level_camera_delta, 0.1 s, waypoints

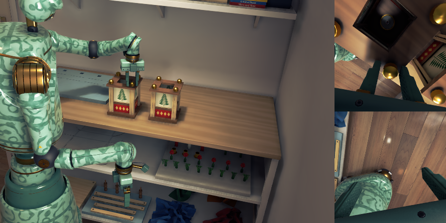R -121 945 1041, 0 100 0, 29 0 -96, 110. L -136 653 1516, 0 100 0, 97 0 24, 35. Base. Camera 1625, 3 47 88, 100 -6 0

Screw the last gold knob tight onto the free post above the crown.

R500499500 L500500499500437500500 B500500500
